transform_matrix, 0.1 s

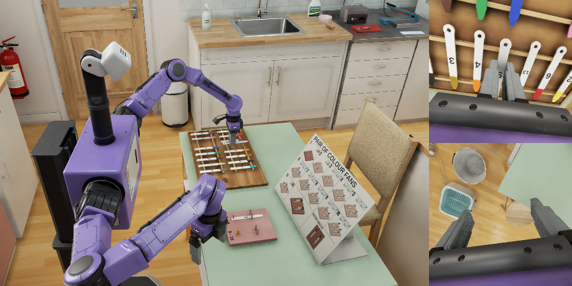R 384 -316 1052, 0 0 -100, 68 74 0, 94. L 510 520 851, 0 0 -100, -15 99 0, 13. Base. Camera 372 -1056 1910, 3 83 -56, 100 -3 1
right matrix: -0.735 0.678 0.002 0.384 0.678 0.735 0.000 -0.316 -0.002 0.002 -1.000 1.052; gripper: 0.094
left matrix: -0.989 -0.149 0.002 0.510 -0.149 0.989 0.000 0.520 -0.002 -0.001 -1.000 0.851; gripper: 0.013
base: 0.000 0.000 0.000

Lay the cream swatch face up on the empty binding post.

right matrix: -0.735 0.678 0.003 0.383 0.678 0.735 0.000 -0.317 -0.002 0.003 -1.000 1.052
left matrix: -0.989 -0.148 -0.002 0.512 -0.148 0.989 0.000 0.473 0.002 0.000 -1.000 0.877; gripper: 0.000
